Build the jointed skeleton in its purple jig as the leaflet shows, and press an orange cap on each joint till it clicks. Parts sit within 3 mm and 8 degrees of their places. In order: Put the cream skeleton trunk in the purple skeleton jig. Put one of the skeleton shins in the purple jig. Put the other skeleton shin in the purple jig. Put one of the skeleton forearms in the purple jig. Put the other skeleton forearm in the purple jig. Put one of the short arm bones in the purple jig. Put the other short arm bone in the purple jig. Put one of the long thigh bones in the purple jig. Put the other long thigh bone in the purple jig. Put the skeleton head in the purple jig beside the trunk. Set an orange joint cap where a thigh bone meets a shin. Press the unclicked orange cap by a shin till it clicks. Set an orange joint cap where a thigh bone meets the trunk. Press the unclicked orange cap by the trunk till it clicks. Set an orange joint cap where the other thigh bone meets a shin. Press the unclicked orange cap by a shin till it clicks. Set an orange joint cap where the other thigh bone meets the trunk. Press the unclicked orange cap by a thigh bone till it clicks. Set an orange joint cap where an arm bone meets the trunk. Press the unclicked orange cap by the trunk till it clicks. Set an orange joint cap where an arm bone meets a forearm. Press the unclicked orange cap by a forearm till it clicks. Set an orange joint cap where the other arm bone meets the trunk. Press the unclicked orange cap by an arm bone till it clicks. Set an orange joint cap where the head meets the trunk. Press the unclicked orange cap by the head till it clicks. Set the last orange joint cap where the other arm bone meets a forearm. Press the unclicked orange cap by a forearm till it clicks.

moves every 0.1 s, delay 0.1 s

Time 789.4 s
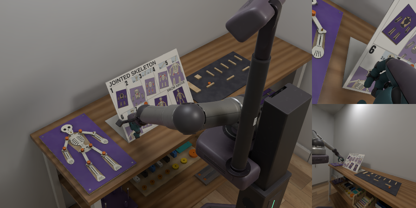C541 R480819560500600500466500594012t517528606i518567608m506543574r490541566l479539559e527715474

R572500527500520499500
R570500531500520499500
R568500535500520500500
R567500539500520500500
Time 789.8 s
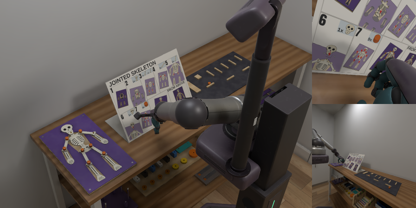C541 R503819568500600500487500599012t517528606i518567608m506543574r490541566l479539559e527710477

R565500542500520500500
R563500545500520499500
R561500547500520499500
R560500548500520499500
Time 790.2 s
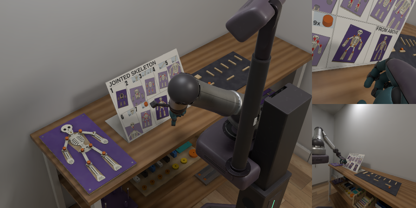C541 R523819581500600500510500600012t517528606i518567608m506543574r490541566l479539559e522700496

R560500549500520500500
R560500550500520500500
R558501552501520500500
R555502554501520500500
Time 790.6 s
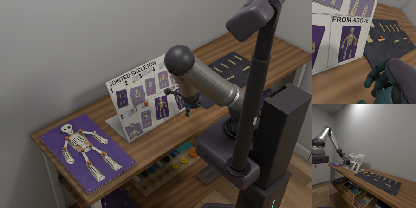C541 R542819597500600499531501595012t517528606i518567608m506543574r490541566l479539559e520694525

R552503556501519500500
R549504559500519500500
R545506562500520500500
R541507564500520499500
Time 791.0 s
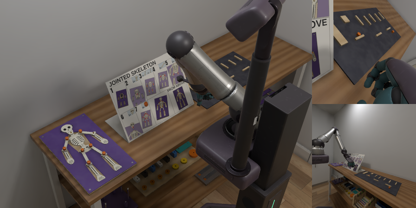C541 R558820615500600500551500586012t517528606i518567608m506543574r490541566l479539559e522696547

R534509567500520499500e468567536
R528511569501519500500e469579535
R521513570501519500500e476582535
R514514570501518500500e486581536
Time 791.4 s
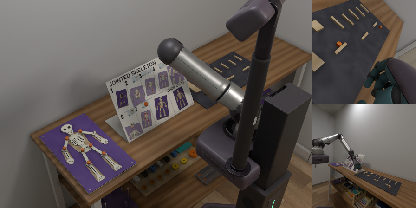C541 R570823636500600499569500572012t517528606i518567608m506543574r490541566l479539559e513714560

R507515566500515500500
R503514558500511499500
R499513547500507500500
R498510536
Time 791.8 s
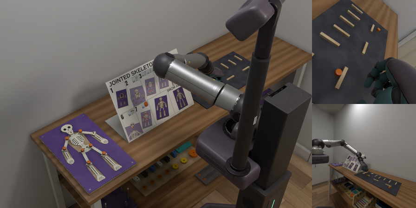C541 R573828658500600499581500559012t517528606i518567608m506543574r490541566l479539559e510738572

R498507524501502500500
R499504513
hold
hold
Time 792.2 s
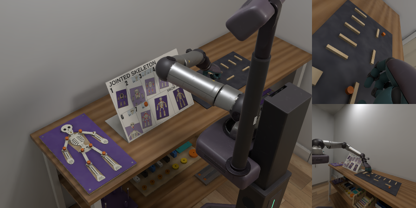C541 R572831668500600500583500556012t517528606i518567608m506543574r490541566l479539559e513745577

R500499500
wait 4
R500500499
hold
hold
R501502503
R502506506
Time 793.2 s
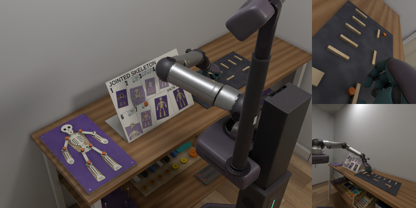C541 R572831668500600500583500556012t517528606i518567608m506543574r490541566l479539559e513746577

R503512509
R504517509
R503519507
R503518504
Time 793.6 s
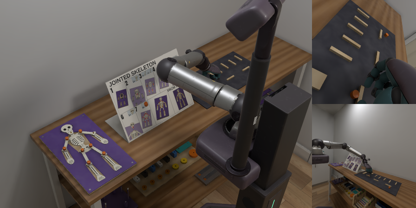C541 R572834671500600500583500556012t517528606i518567608m506543574r490541566l479539559e514748580

R501514501
R501510500
R501505500
hold
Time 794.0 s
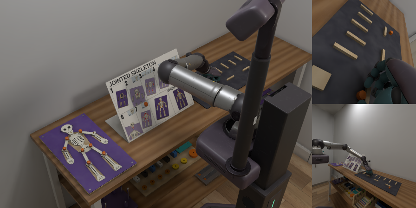C541 R573839672500600500583500556012t517528606i518567608m506543574r490541566l479539559e515752581

hold
hold
Rt500505500i500494499
hold
Ri500495500
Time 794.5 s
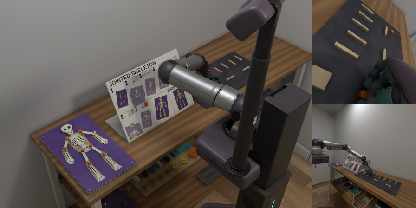C541 R573840672500600500583500556011t517529606i518565608m506543574r490541566l479539559e515752581

Ri501495500
Rt500501500i501495500
Rt500502500i501495500
Rt500499499i500499499
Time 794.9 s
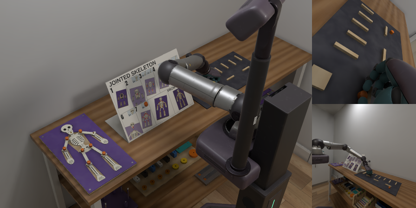C541 R573840672500600500583500556004t517533606i519559608m506543574r490541566l479539559e515752581

Rt500501499i500497498m500500498r500500498l500500499
R500499499t500502498m501500497r500500497l500500497
R500493499t501504499i501496499m501500497
R500485499i501496498m500500497r500500497l501500497e498493497
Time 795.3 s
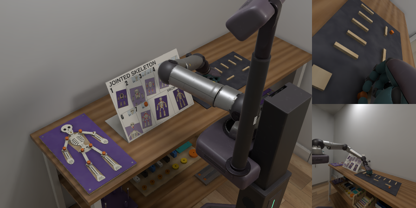C541 R573840672500600500583500556003t517533606i518558608m506543573r490541565l479539558e515752581

R500473497500499501500t501504498i501495498m500500497r500500497e497484495
R499463492500498501500t500505498m500500497l501501498
R495458479500495500500t500503498i500496498m500500497r500500497l500500498
R490459464500491500500i500497499r500501498l500501499
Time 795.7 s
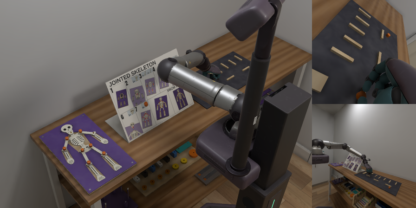C541 R573833671500600500582500557003t518533607i519558608m507543569r490540561l479540555e514747580

R485469449500487500500m500501499
R482481437500484500500t500502499
R481491431499482500500m500500501r499500501l500500501
R480497429499481500500
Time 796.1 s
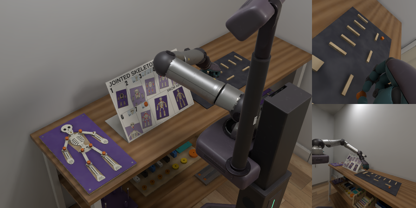C541 R568822657500600500575500566003t518533606i518558609m507544567r490541559l479540554e510731568

R479499429499481500500i501496498
R476500430500481500500
R471500431500481500500m500500499r500501499
R467500434500481500500t500503498
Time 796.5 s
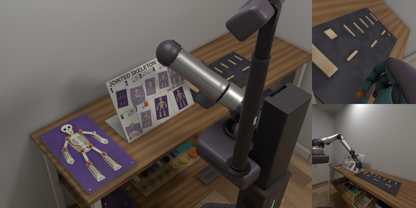C541 R561821635500600500559500580003t518533607i518558609m507543568r490541560l478540555e514709556

R462500437499481500500t499502498i500497498
R458499440499481500500m500500501
R453499443499481500500
R450499446500481500500t500502499e500490447
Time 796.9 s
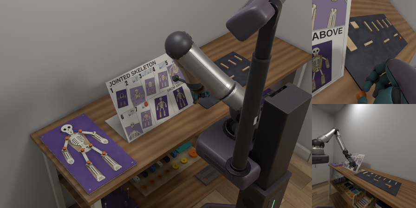C541 R549821614500600500541500591003t517533606i518558608m507543567r490542560l479540555e521696545

R447500449500481501500e497497442
R445500452500481501500e496504435
R443500455500481501500
R441499457500481500500
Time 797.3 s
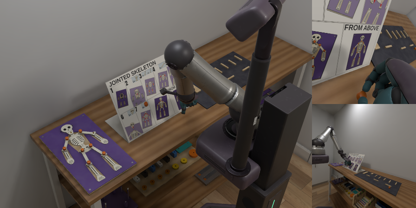C541 R532821597500600500521500598003t517533607i518558608m507543568r490542560l479540555e520694526

R439499459500480500500
R437498460500480501500
R436499461500480501500
R436499462500481501500
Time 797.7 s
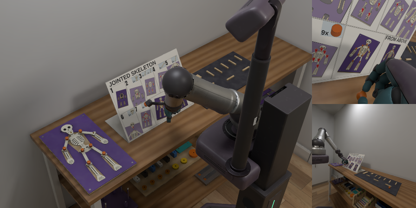C541 R513821584500600500499500600003t517533607i518558608m507543568r490542560l479540555e518703499

R436499463500481500500
R436499464500481500500
R435499466499481500500e506520474
R434499469499481501500e502516483
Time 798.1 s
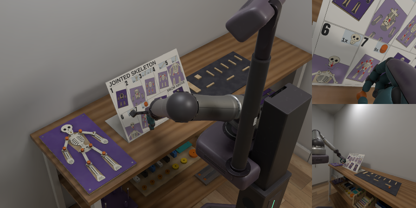C541 R492821572500600500478500598003t517533607i518558608m507543568r490542560l479540555e522712482

R432499472500481501500e498515490
R431499475500481501500e493513499
R430500479500480500500e488512507
R429500485500480500500e483511515
